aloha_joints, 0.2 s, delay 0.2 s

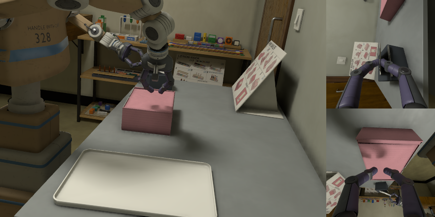R joints 112 16 -114 71 -49 40 -26, 490 -76 914, -4 49 -87, -100 -8 0, 13, tips 0 -15 146, 0 14 146. L joints 105 122 -134 125 -1 20 74, 341 408 891, 84 -48 -25, -35 -13 -93, 0, tips 0 5 145, 0 -7 146. Torso joints 407. Base. Camera 640 -1088 1212, -11 94 -33, 98 15 10
[1.829, 2.135, -2.345, 2.175, -0.020, 0.350, 1.286, 0.00, 0.000, 0.005, 0.145, 0.000, -0.007, 0.146, 1.951, 0.283, -1.989, 1.235, -0.861, 0.694, -0.450, 0.10, 0.000, -0.015, 0.146, 0.000, 0.014, 0.146, 0.407, 0.000, 0.000, 0.000]

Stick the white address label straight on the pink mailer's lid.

[1.801, 2.073, -2.124, 2.276, -0.104, 0.229, 1.457, 0.00, 0.000, 0.001, 0.143, 0.000, -0.001, 0.143, 1.952, 0.281, -1.990, 1.231, -0.862, 0.698, -0.451, 0.11, 0.000, -0.016, 0.146, 0.000, 0.015, 0.147, 0.406, 0.000, 0.000, 0.000]
